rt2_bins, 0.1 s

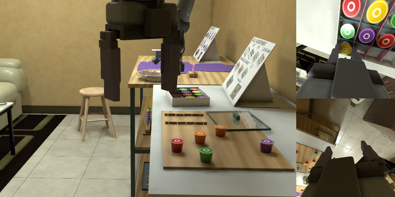R 578 -213 278, 0 0 -100, 0 -100 0, 94. L -216 533 51, -16 10 -98, 83 -52 -19, 39. Base. Camera 1000 -517 389, -78 58 -24, 60 80 1

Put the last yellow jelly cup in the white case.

0 128 128 128 128 128 128 0 128 128 127 128 128 128 152 128 128 128
